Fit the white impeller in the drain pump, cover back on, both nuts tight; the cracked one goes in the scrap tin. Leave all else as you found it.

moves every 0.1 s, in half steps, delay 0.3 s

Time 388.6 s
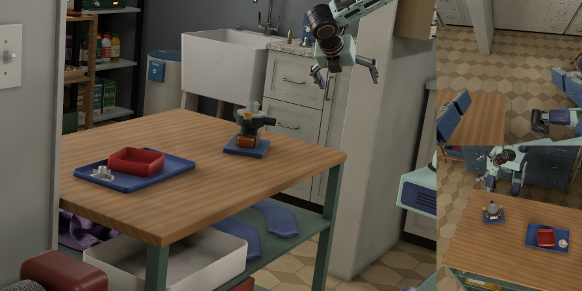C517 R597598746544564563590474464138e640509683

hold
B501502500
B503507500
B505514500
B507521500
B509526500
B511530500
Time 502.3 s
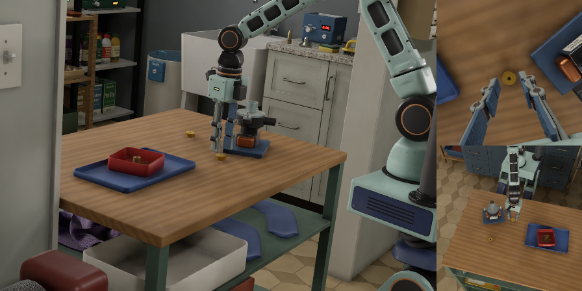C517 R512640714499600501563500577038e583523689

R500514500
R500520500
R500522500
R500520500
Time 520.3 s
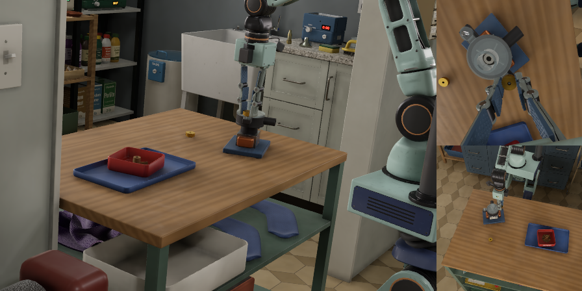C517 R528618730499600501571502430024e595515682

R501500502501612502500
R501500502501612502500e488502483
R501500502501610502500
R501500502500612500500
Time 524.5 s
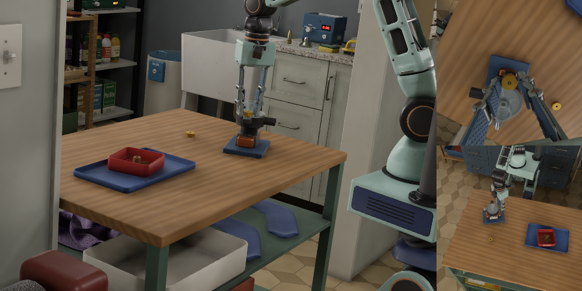C517 R529618730499600501407500462034e591516676

R500500500500388500500
R500500500500388500500
R500500500502390499500
R500500500502388499500
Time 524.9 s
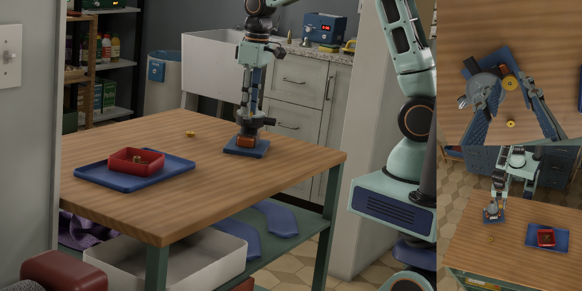C517 R529619730499600501467501406034e593516678

R500500500500388500500
R500500500499388498500e502500508
R500500500499386498500
R499500498500386500500
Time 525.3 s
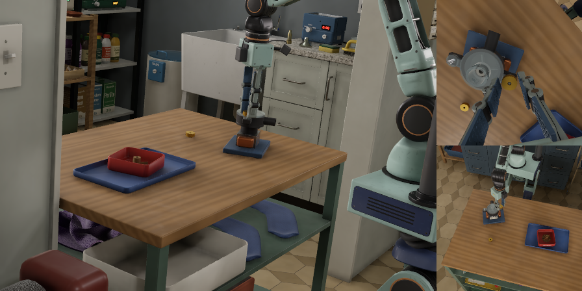C517 R529618730499600502547502412034e595515681

R501500502500390500500
R500500500502396499500
R500500500502428499500
R500500500500466500480
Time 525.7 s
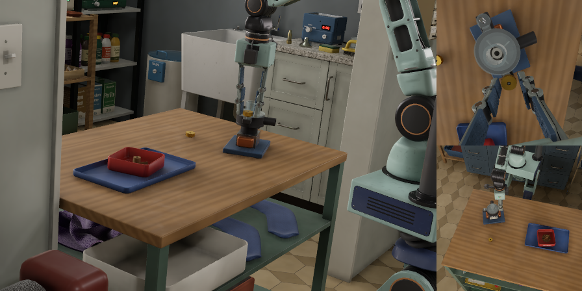C517 R529619730499600501594501467034e596515683

hold
R499500498500506500500
R499500498500538500500
R500500500500572500500
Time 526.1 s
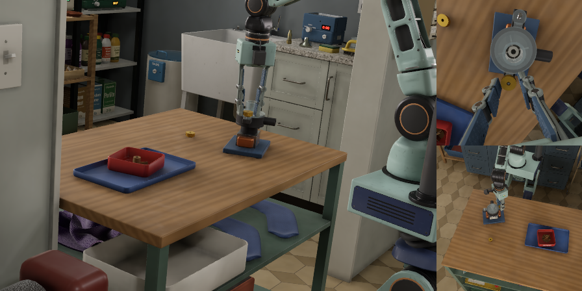C517 R529619730499600501598501520034e597515685

R501500502500596500500
R500500500500606500500
R503500501500610500500
R503500501501612502500
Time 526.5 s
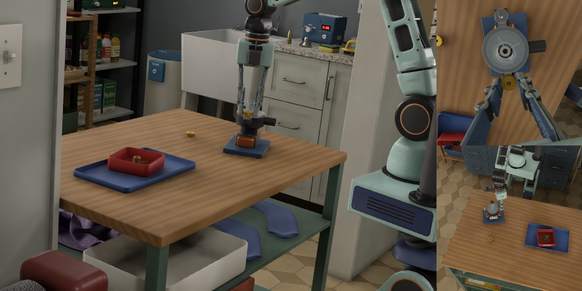C517 R528619730499600501599501484027e597515684

R503500501501614502500
R501500502500612500500
R501500502500614500500
R501500502500614500500e488502483
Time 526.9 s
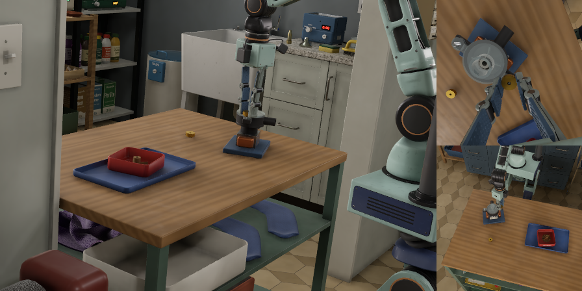C517 R528619730499600502556502417026e595515682

R503500501501612502500
R503500501501612502500
R501500502498612501500
R501500502498612501500
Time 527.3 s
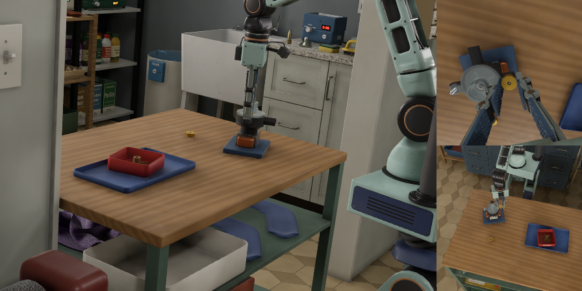C517 R528619730500600502475502403026e593516679

R501500502501614502500
R503500501501614502500
R503500501501612502500
R503500501499610503500
